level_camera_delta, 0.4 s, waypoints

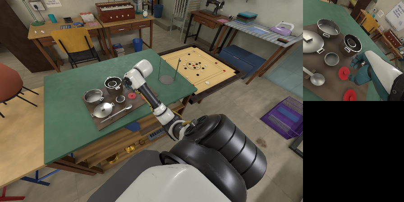R -115 506 489, 0 100 0, -72 0 70, 23, tips 15 27 124, 24 66 125, 6 65 125, -10 40 66, -21 39 59. Base. Camera 586, 2 79 62, 100 -3 0

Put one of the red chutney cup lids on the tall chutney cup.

R500550500500500500499t500500500i500499499m500501500r500500500l500500500 B500500500
